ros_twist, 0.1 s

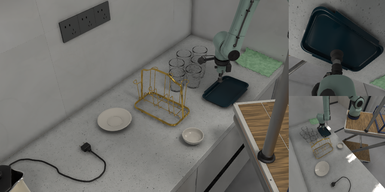R 652 198 81, 0 0 -100, 100 0 0, 40. Camera -520 588 955, 78 -3 -62, -7 -100 -5

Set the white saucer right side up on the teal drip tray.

twist: {linear: {x: -0.046, y: 0.172, z: 0.148}, angular: {x: -0.01, y: -0.01, z: -0.13}}
gripper: {position: 0.040}
